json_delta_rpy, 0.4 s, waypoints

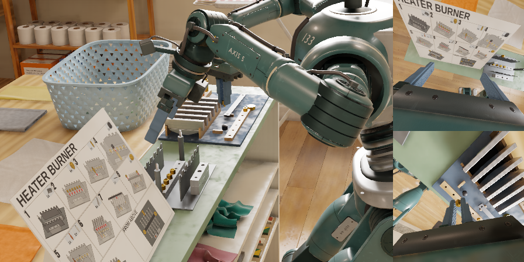R 368 -312 113, 0 0 -100, 80 -60 0, 12. L 386 336 314, 47 -3 -88, -7 -100 -1, 110. Base. Camera 88 1441 792, 19 -90 -40, -98 -18 -5

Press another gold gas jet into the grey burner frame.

{"right": {"position": {"x": 43.7, "y": 133.7, "z": 39.3}, "rotation": {"roll": 0.3, "pitch": -0.2, "yaw": 0.8}, "grip": 0.00}, "left": {"position": {"x": -0.1, "y": 0.1, "z": 0.3}}}
